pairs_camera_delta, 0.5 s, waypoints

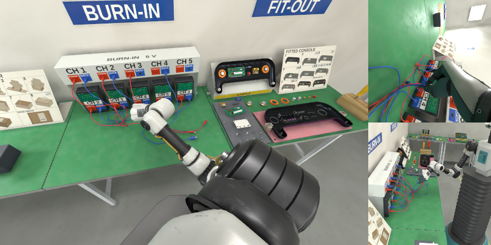R -211 -36 737, -16 -9 98, -98 14 -14, 0, tips 16 39 125, 17 52 126, 7 45 63, -10 43 56, -22 42 51. Base. Head -49 49. Camera 688, 2 -65 -76

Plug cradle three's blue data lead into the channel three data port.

position x=+14 y=-7 z=-29 thumb thumb_x=+1 thumb_y=+11 thumb_z=-4 index index_x=+1 index_y=-11 index_z=-4 middle middle_x=+0 middle_y=+0 middle_z=+0 ring ring_x=+0 ring_y=+0 ring_z=+0 little little_x=+0 little_y=+0 little_z=+0 | base forward=+0 left=+0 turn_left=+0.0
